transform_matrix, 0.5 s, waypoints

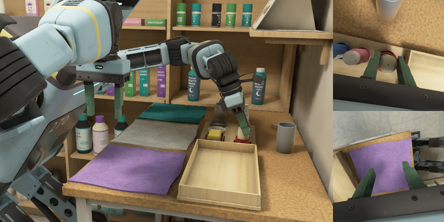R 323 -201 182, -1 -1 -100, -100 1 1, 57. L 655 104 68, 40 -1 -91, -1 -100 1, 34. Base. Camera 620 -892 397, -20 94 -27, 98 22 2
right matrix: -0.012 -1.000 -0.012 0.323 -1.000 0.012 -0.010 -0.201 0.010 0.011 -1.000 0.182; gripper: 0.057
left matrix: 0.915 -0.009 0.404 0.655 -0.005 -1.000 -0.011 0.104 0.404 0.008 -0.915 0.068; gripper: 0.034
base: 0.000 0.000 0.000

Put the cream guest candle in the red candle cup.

left matrix: 0.915 -0.009 0.404 0.655 -0.005 -1.000 -0.011 0.105 0.404 0.008 -0.915 0.056; gripper: 0.030
